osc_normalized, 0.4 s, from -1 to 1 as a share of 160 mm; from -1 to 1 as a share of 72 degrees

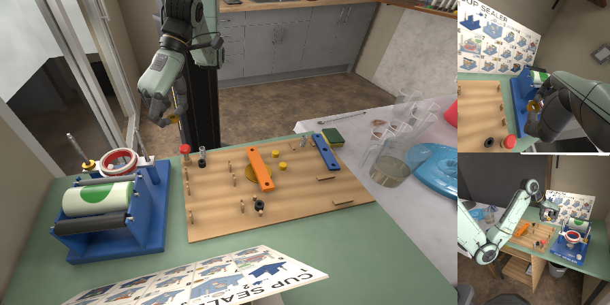R 395 -356 1006, 1 -2 -100, 35 -94 2, 12, tips 22 35 129, 23 76 131, 8 54 76, -14 51 68. Camera 851 -519 1328, -57 44 -69, 62 79 -1

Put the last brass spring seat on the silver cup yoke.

[-0.054, -0.459, 0.141, -0.004, 0.000, 0.116, 1.00, 0.000, 0.000, 0.000, 0.000, 0.000, 0.000, 0.000, 0.000, 0.000, 0.000, 0.000, 0.000]
